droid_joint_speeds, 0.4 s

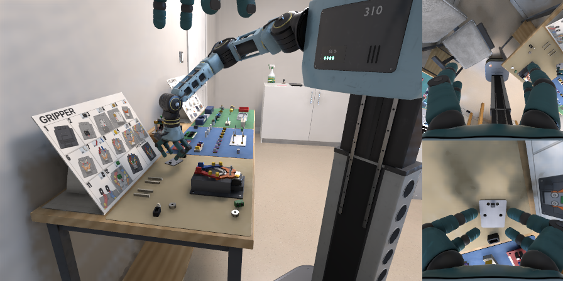R joints 42 78 -76 87 -99 56 -108, 386 -483 19, 0 0 -100, 47 -88 0, 41, tips 19 -29 113, 19 29 113, -19 29 113, -19 -29 113. L joints 113 10 -92 49 -74 106 -49, 563 87 448, 0 0 -100, 0 -100 0, 112, tips 19 66 131, 19 -66 131, -19 -66 131, -19 66 131. Torso joints 784. Base. Camera 695 350 401, -47 -82 -33, -87 50 0

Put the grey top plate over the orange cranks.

[-0.05, -0.10, -0.02, -0.12, -0.01, -0.08, -0.03, 0.63, 0.000, 0.000, 0.000, 0.000, 0.000, 0.000, 0.000, 0.000, 0.000, 0.000, 0.000, 0.000, 0.00, 0.00, 0.00, 0.00, 0.00, 0.00, 0.00, 0.00, 0.000, 0.000, 0.000, 0.000, 0.000, 0.000, 0.000, 0.000, 0.000, 0.000, 0.000, 0.000, 0.000, 0.000, 0.000, 0.000]
